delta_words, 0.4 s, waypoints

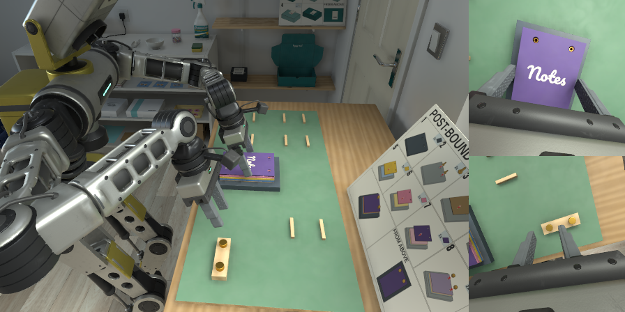R -38 492 491, 34 94 -6, -18 0 -98, 40. L 30 553 756, 33 94 -3, -9 0 -100, 104. Base. Camera 615, -1 58 81, 100 2 0

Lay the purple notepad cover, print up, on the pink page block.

R right 0 tipaway 0 L down 3 tipaway 0 close 10 B500500500
